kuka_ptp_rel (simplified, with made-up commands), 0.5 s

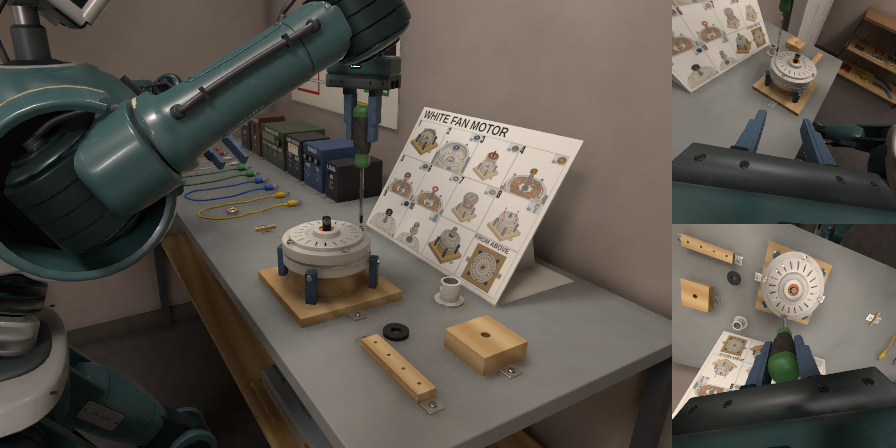R joints 121 11 -101 74 -60 94 30, 477 -16 273, 0 0 -100, -52 86 0, 29. L joints 93 104 -90 137 -50 48 -48, 325 230 193, 33 -77 -55, -92 -40 1, 48. Torso joints 322. Base. Camera 50 -731 436, 44 82 -36, 88 -47 0

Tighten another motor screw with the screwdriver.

R: PTP_REL {A1 -5.63, A2 0.61, A3 8.18, A4 -0.24, A5 -7.27, A6 4.60, A7 -61.01}
R: GRIP(1.2)
L: PTP_REL {A1 -0.02, A2 -0.02, A3 -0.06, A4 -0.03, A5 -0.01, A6 -0.03, A7 -0.06}
